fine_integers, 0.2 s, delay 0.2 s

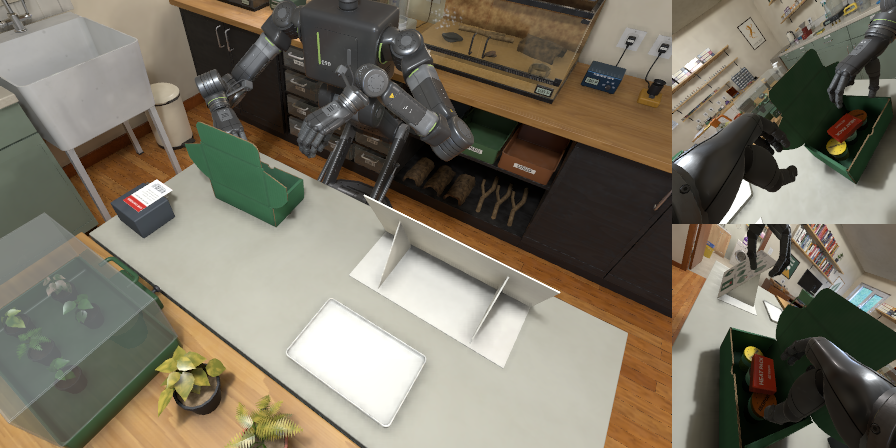R 521 -62 934, 14 31 -94, 52 78 34, 75, tips 15 2 125, 23 92 125, 6 91 125, -10 40 66, -21 39 59. L 494 171 1035, 21 -17 -96, -85 46 -26, 30, tips 15 -25 124, 21 -69 125, 4 -70 125, -12 -70 121, -28 -72 110. Base. Camera 1176 644 1660, -58 -34 -75, -52 86 1
52117,-6177,93427,8746,29207,5375,7509,1502,161,12475,2349,9212,12546,644,9127,12499,-973,4005,6563,-2116,3902,5949,49429,17141,103465,-15345,26065,-3907,2956,1498,-2470,12422,2095,-6894,12528,417,-6958,12525,-1248,-7003,12146,-2795,-7172,10956,0,0,0

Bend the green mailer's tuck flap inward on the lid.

52657,-10603,93087,4978,30041,6037,6094,1534,807,12476,2346,8326,12543,642,8254,12499,-976,4007,6551,-2080,3880,5952,53331,11629,109223,-16797,26175,-5148,2959,1432,-2458,12423,2098,-6949,12531,414,-6953,12529,-1252,-7065,12152,-2800,-7155,10956,-14,7,-1
